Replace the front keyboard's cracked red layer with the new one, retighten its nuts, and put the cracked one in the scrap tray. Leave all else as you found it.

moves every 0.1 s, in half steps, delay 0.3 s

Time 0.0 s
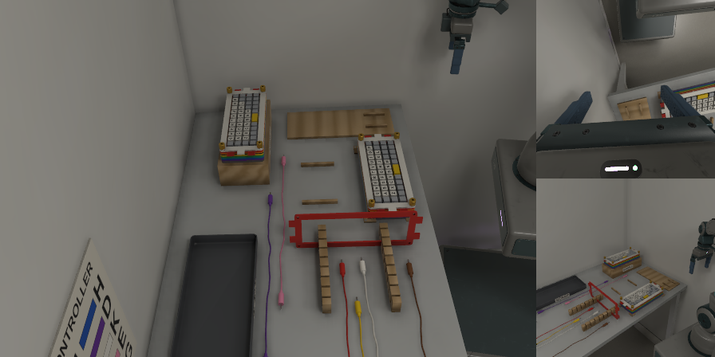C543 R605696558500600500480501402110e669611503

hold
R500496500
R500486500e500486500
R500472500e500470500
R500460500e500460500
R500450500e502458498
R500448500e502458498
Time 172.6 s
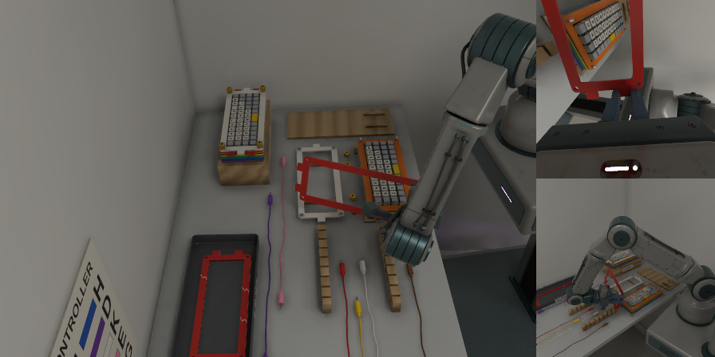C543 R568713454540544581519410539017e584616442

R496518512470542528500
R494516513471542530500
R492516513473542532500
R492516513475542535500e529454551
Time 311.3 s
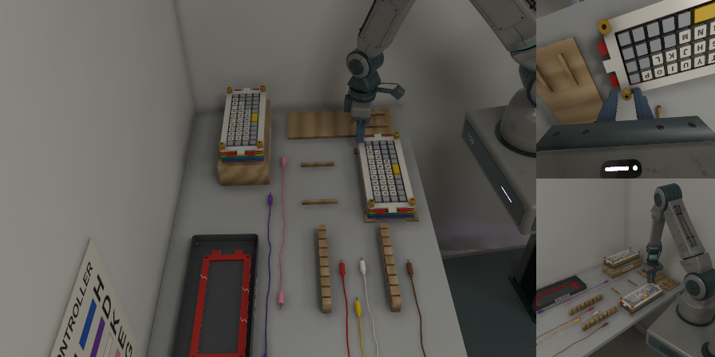C543 R544735532500600500499500400026e578598510

R502498500498394500500
R500500500498394500500
R500500502500396500500
R500500500500396500500
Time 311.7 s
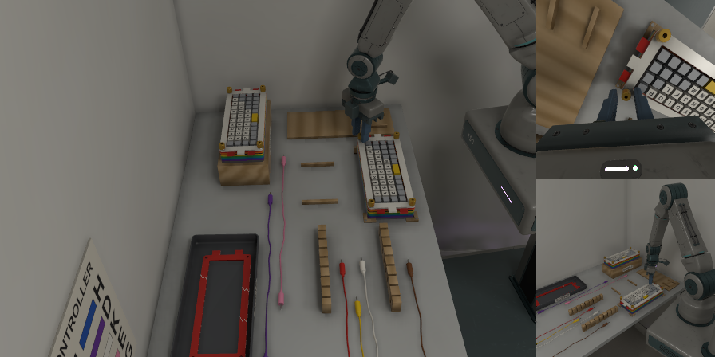C543 R544735532500600500570500429026e581598517

R500500498500394500500
R500500500500394500500
R500500500500396498500
R500500500500396498500e509506532
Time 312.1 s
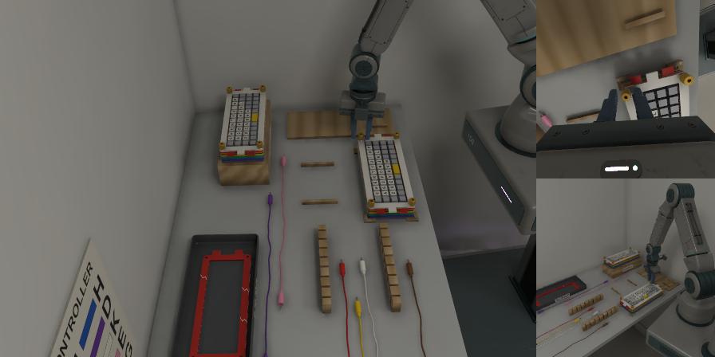C543 R544735532500600500599500489026e583598523

R500500500498394500500
R500500500498394500500
R502500500498396500500
R500500498498402500500e512508530
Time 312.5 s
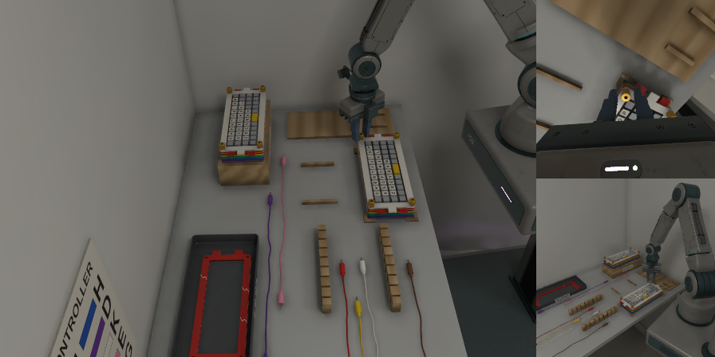C543 R544735532500600500571500570026e587599532

R500500500500438500500
R498500500500478500500
hold
hold
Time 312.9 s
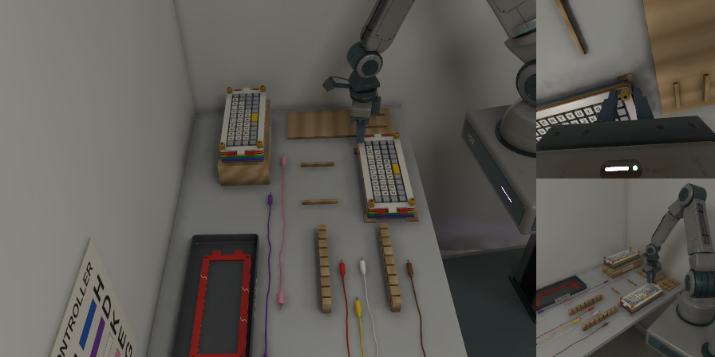C543 R544735533500600500516500599026e589601538

R502500500500500500474
hold
R500500500
hold
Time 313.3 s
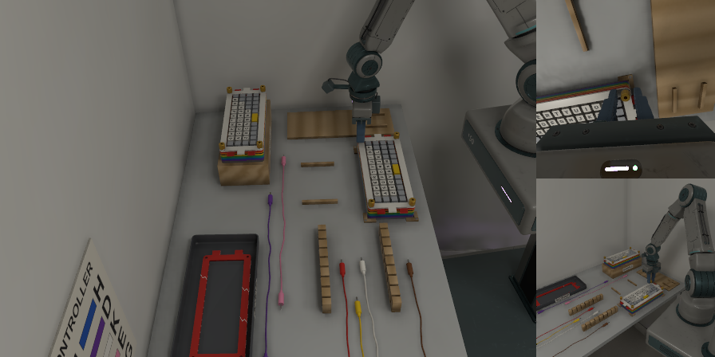C543 R544735533500600500512500599026e589601539

R500500500500504500500
R500500500500524500500
R500500500500548500500
R500500500502576500500
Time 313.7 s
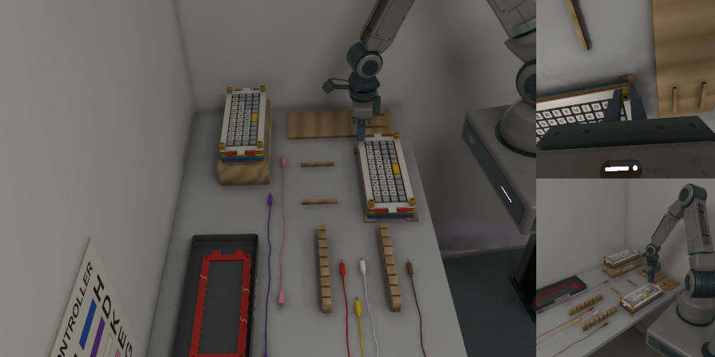C543 R544735533500600500513500599013e589601539

R500500500502598500500
R500500500502608500500
R500500500502610500500
R500500502502610500500
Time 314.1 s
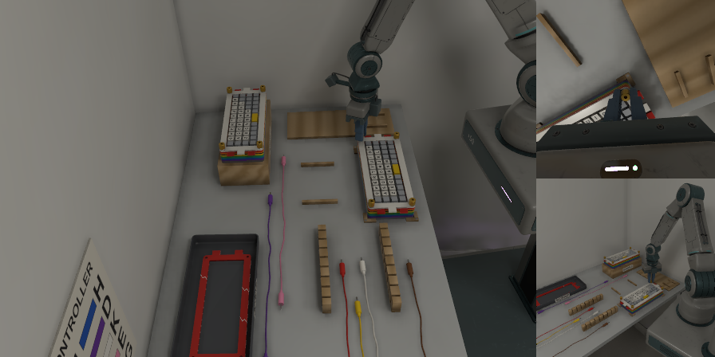C543 R544735532500600500561500579013e587599533

R500500502502610500500
R500500502502610500500
R500500502502610500500
R500500502502610500500
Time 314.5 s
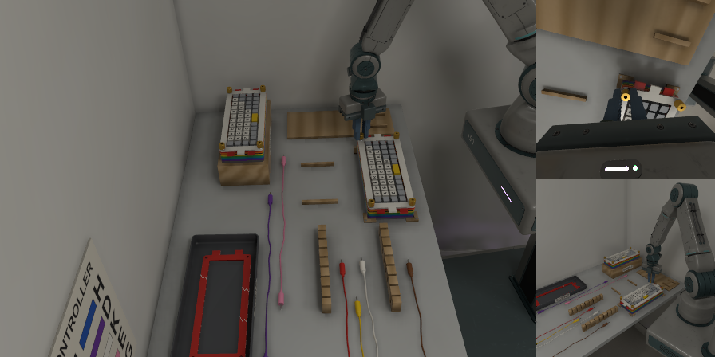C543 R544735532500600500600500509013e584598526

R500500502502608500500
R500500502502608500500
R500500502502610502500
R500500502502610502500
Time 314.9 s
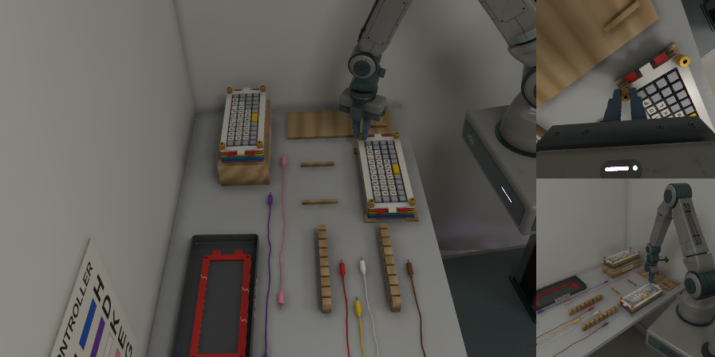C543 R544735532500600500581500442013e582598520

R500500502502610500500e484506457
R500500502502610500500
R500500502502608500500
R500500502502608500500
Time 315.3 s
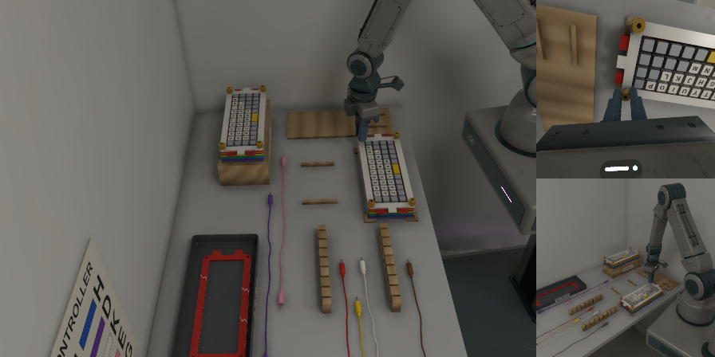C543 R544735532500600500513500401013e579598513

R500500502502610502500
R500500502502610502500
R500500502502610500500e483514453
R500500502502610500500
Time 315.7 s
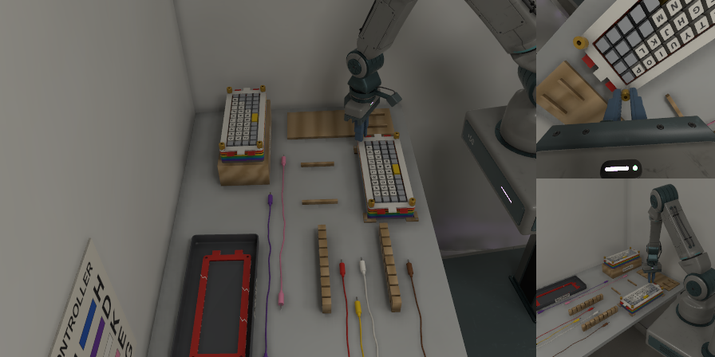C543 R544735532500600499429500429013e576600503

R500500502502608502500
R502500502502608502500
R502500502502610502500
R502500502500610500500e483524453
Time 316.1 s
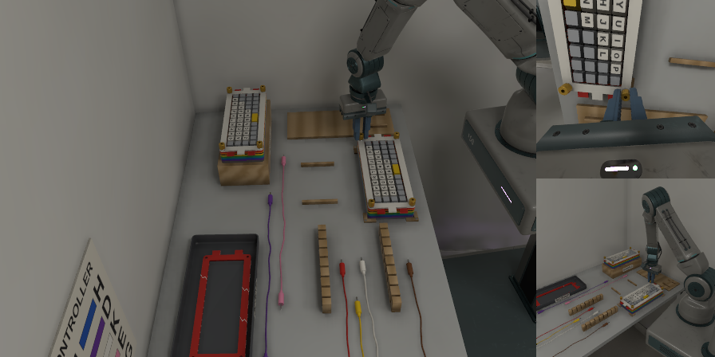C543 R544735532500600500400500503013e572603493

R500500502500610502500
R500500502502610502500
R500500502502610502500
R500500502502610500500
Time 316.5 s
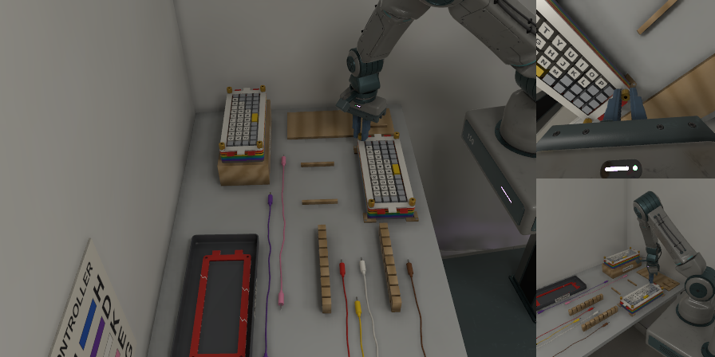C543 R544736532500600499433501575013e569607484

R500500502502610500500
R500500502502608502500
R500500500502602502500e489528464
R500500500502564500500
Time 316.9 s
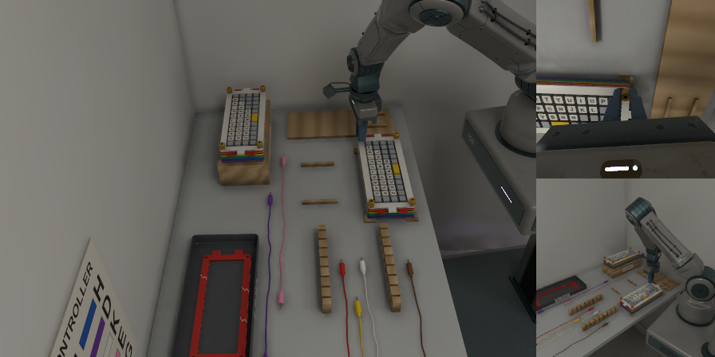C543 R544736532500600499509501600013e566613476

R500500500500524500500
hold
hold
R500500500500492500513
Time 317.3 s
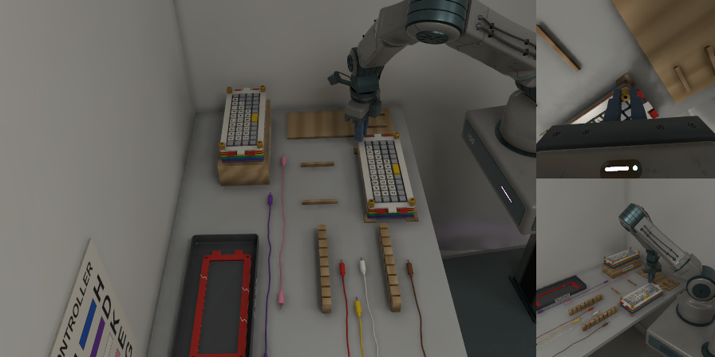C543 R544736532500600500555500583013e565617471

R500500500500480500500
R502500500500446498500
R502500500500414498500
R502500500500398500500e512476530
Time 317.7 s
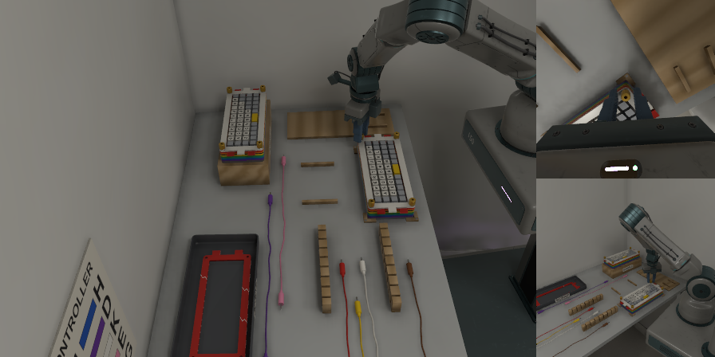C543 R544736532500600500550501587026e565616472

R502500502500394500500
R502500500500394498500
R500500500500394498500
R500500500500394498500
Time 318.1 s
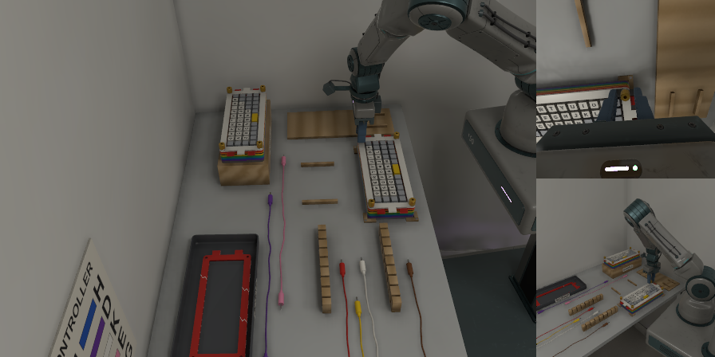C543 R544736532500600500483500598026e567611478

R500500500500394498500
R500500500500394498500
R500500500500394500500
R500500500498394500500
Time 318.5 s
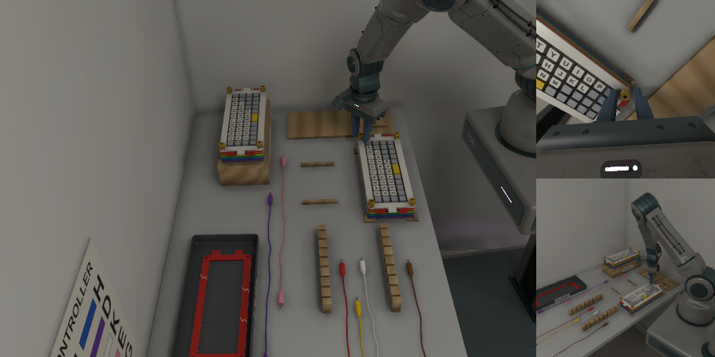C543 R544736532500600500418500557026e570606486

R500500500498394498500
R500498502500394498500
R500500500500394498500e511490532
R500500500500396500500
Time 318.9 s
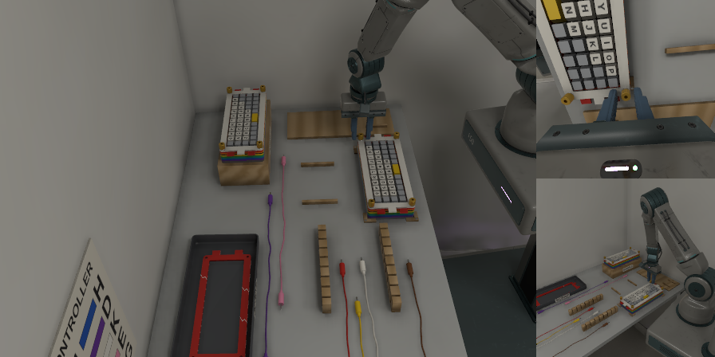C543 R544736532500600500402500482026e573602496

R500500500500396500500
R500500500500394498500
R500500500500394498500
R500500500498394498500
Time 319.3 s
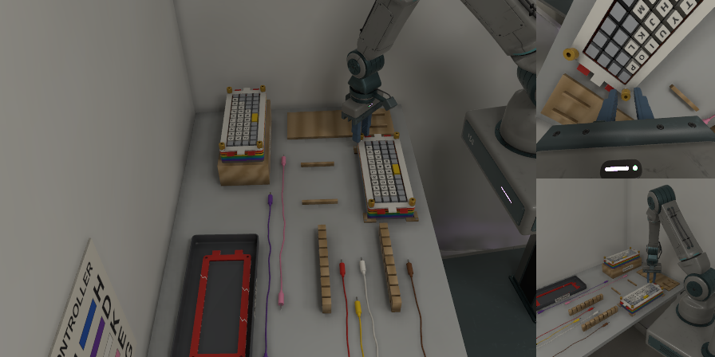C543 R544736532499600500443500418026e576600504

R502500500498394498500
R500500500500396500500
R498498500500396500500
R500498500500394500500e510498528
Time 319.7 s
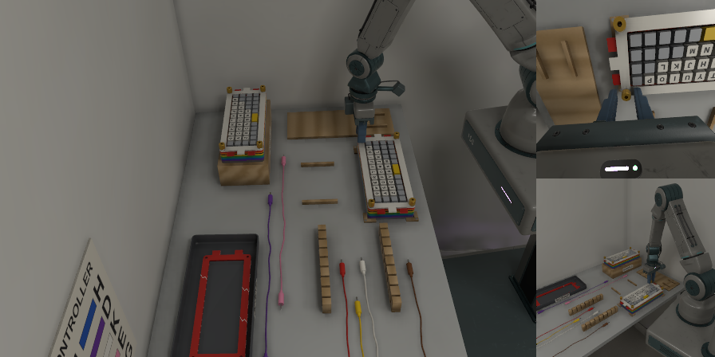C543 R544735532500600500509500400026e578599510

R500500500498394500500
R500500500500396498500
R500500500500396500500
R500500500500394500500
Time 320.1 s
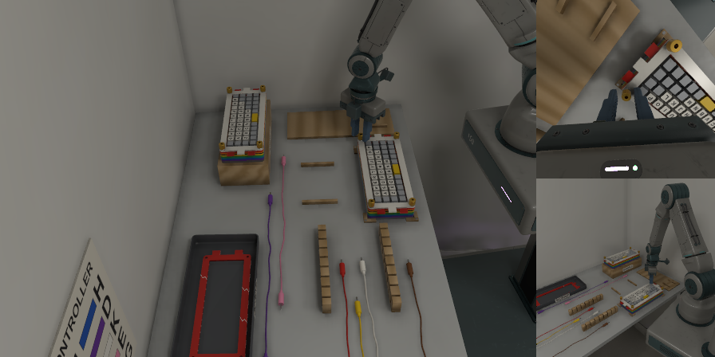C543 R544735532500600500583500444026e581598519

R500500500498394500500
R500500500498394500500
R500500500500396500500
R500500498500396500500
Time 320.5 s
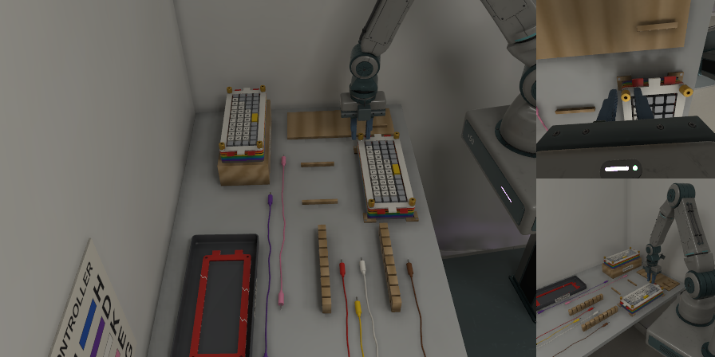C543 R544735532500600500598500519026e584598526

R500500498500394500500e511508532
R500500500498394500500
R502500500498402498500
R500500502500440500500
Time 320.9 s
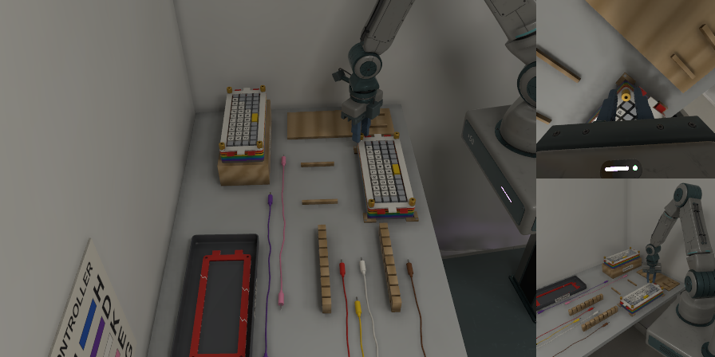C543 R544735533500600500556500583026e587600534

R500500500500478500500
R500500498
hold
R500500500500502500474
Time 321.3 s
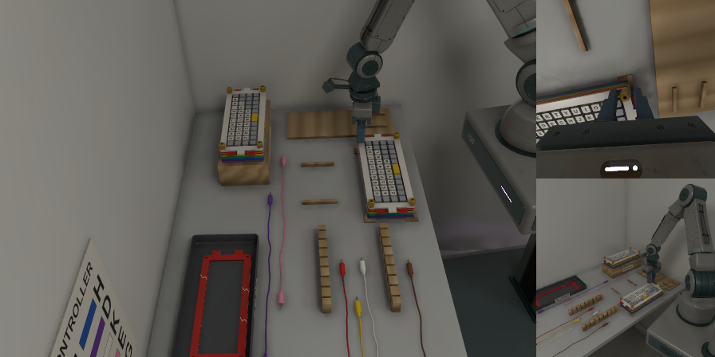C543 R544735533500600500512500599026e589601539

hold
hold
hold
R500500500500504500500
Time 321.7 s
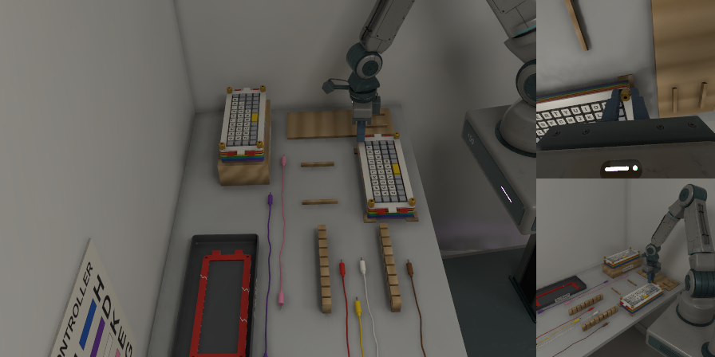C543 R544735533500600500513500599014e589601539

R500500500500522500500
R500500500500548500500
R500500500500576500500
R500500500502598500500
R500500500502608500500
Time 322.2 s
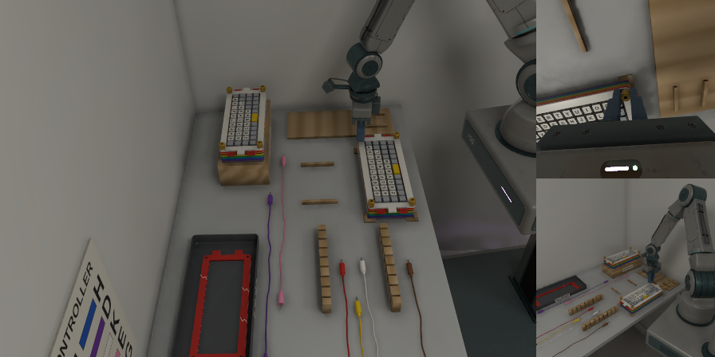C543 R544735533500600500524500597014e588601537

R500500500502610500500
R500500500502610500500
R500500500502610500500
R500500502502610500500
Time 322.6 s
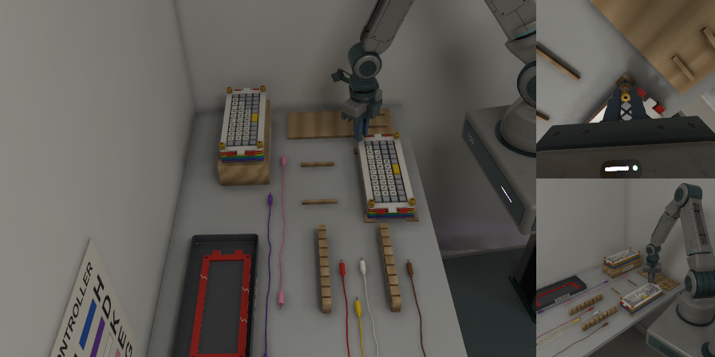C543 R544735532500600499582500557014e585599530

R500500502502608500500
R500500502502608500500
R500500502502610500500
R500500502502610500500
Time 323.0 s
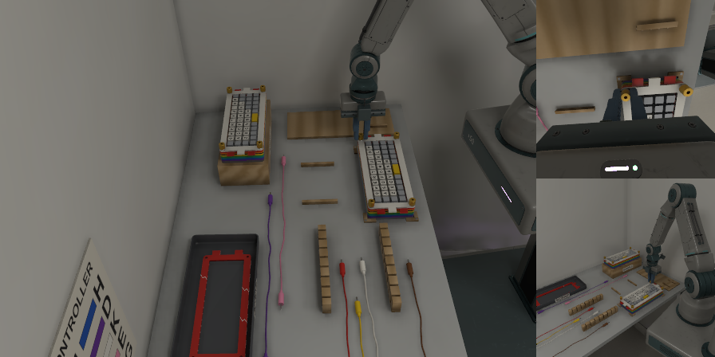C543 R544735532500600499598500479014e583598523

R500500502502610500500
R500500502502610500500
R500500502502608500500
R500500502502608500500
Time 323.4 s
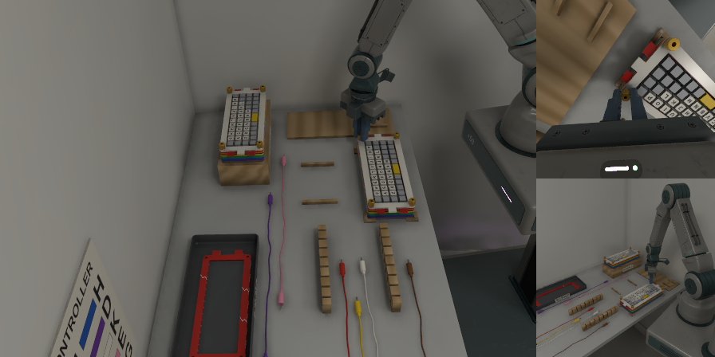C543 R544735532500600499552499414014e580598515

R500500502502610500500
R500500502502610500500e483508453
R500500502502610500500
R499500504502610500500
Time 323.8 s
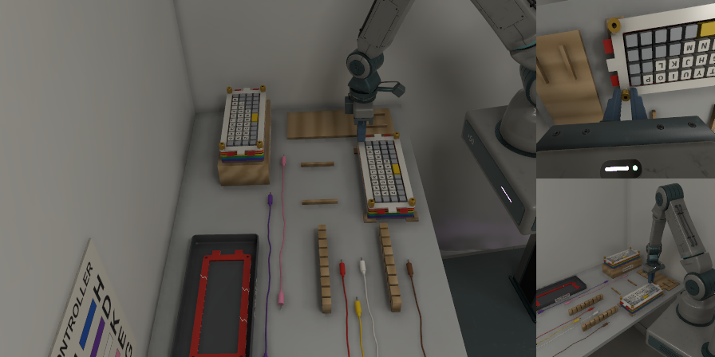C543 R544735532500600499473499404014e577599508

R499500504502608500500
R499500504502608500500
R499500504504610501500
R499500504504610501500
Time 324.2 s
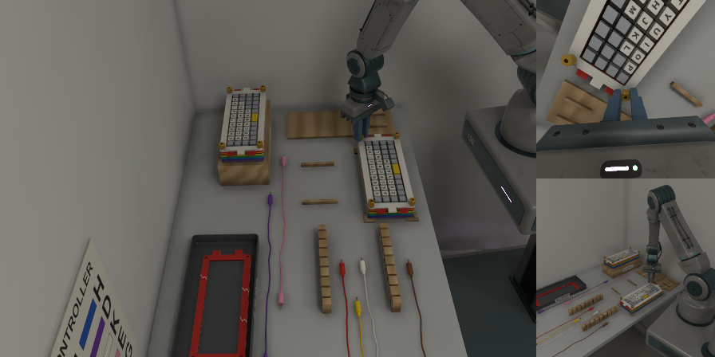C543 R544736532500600499411500454014e574601499

R502500502502610502500
R502500502502610502500
R502500502502610502500
R502500502502610500500e485528453
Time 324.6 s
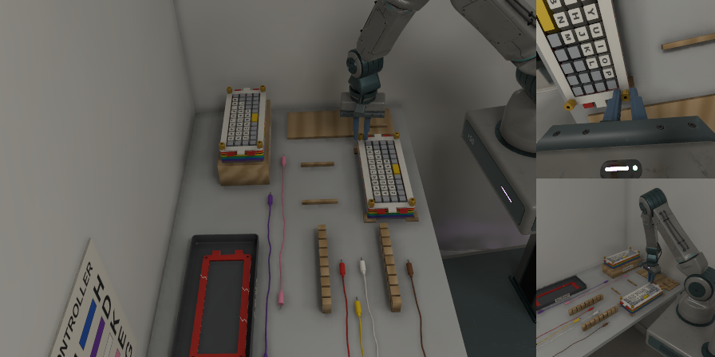C543 R544736532500600499405501533014e571605490

R502500502502608500500
R502500502502608502500
R502500502502610502500
R502500502502610502500
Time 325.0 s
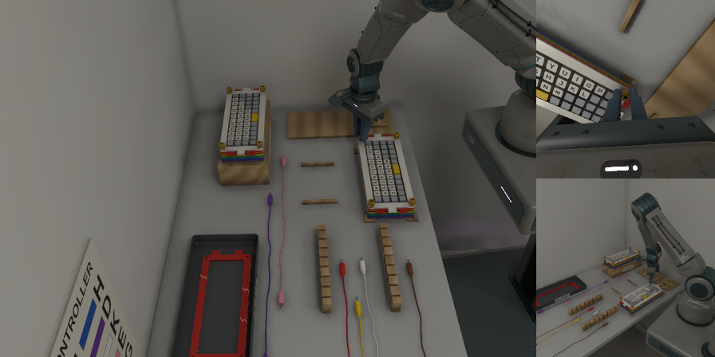C543 R544736532500600499459501591014e568610481

R502500502500602500500e488530462
R500500500500564500500
R500500500502524500500
hold
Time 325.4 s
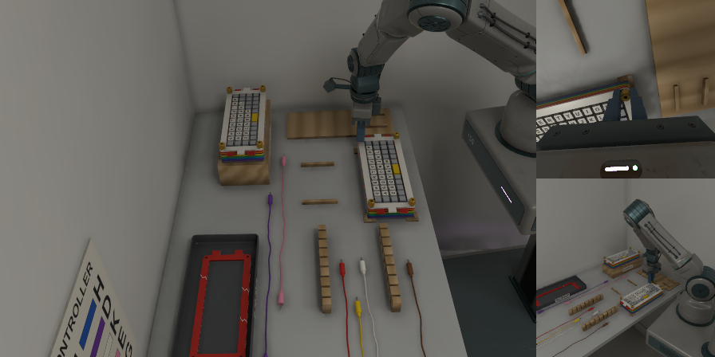C543 R544736532500600500538501593014e565615473

hold
R502500500500494500512
R502500500500482498500
R502500500500448498500
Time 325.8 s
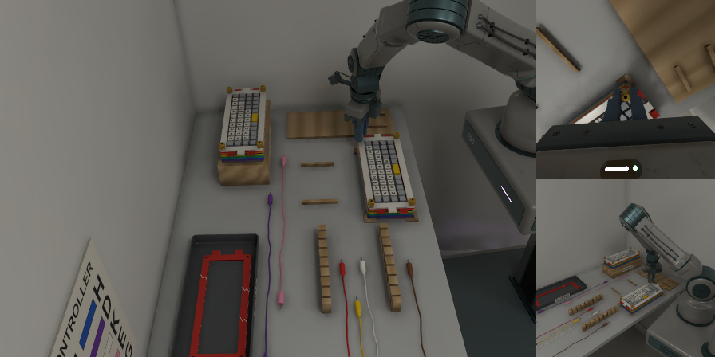C543 R544736532500600500555500583014e565616472

R500500500500414498500
R500500502500396498500
R500500500500394498500
R500500500500394500500e511476534
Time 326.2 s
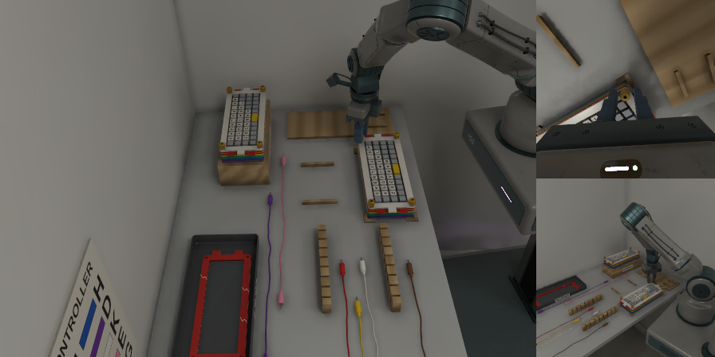C543 R544736532500600500539500592026e566615473

R500500500500394500500
R500500500500394498500
R500498500500394498500
R502500500498394498500
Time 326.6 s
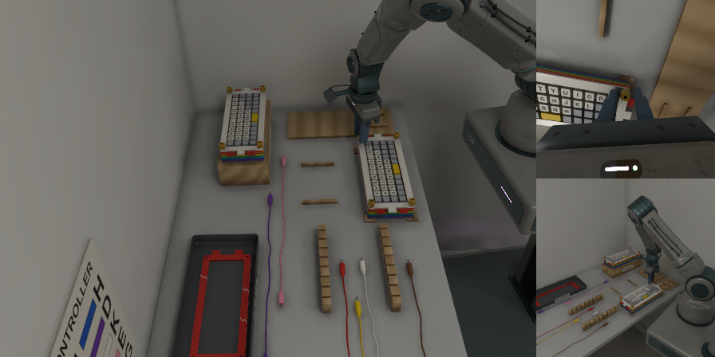C543 R544736532500600500454500589026e568608483

R502500500498394498500
R500500500500394498500
R498500500500394500500
R500500500500394500500
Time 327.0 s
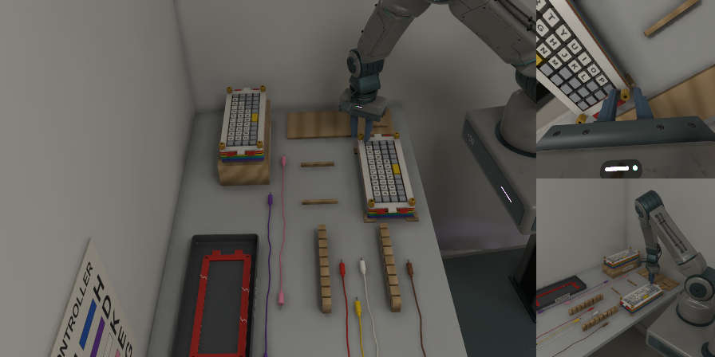C543 R544736532500600500405500530026e571604492

R500500502500396498500
R500498500500396498500
R500498500498394498500
R502500500498394498500
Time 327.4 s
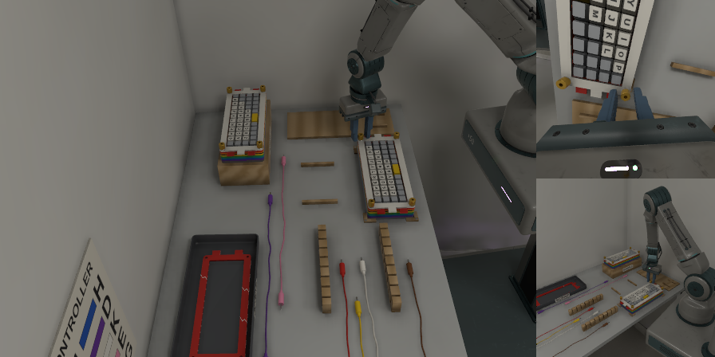C543 R544736532500600500411500454026e574601500

R500500500500396500500e512496530
R498500500500396500500
R500500498500394498500
R500500500500394498500
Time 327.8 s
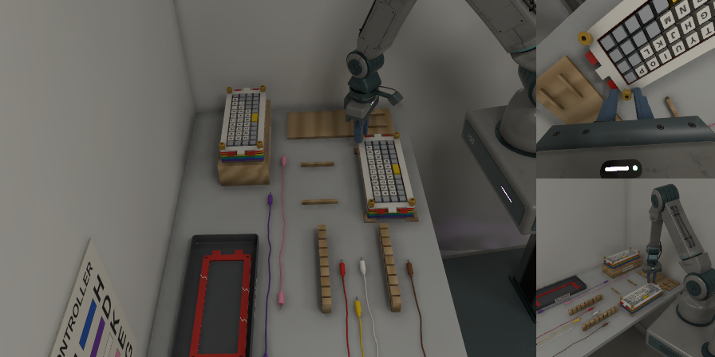C543 R544736532500600500470500405026e577599508

R500500500498394500500
R500500500498394500500
R500500502500396500500
R500500500500396500500
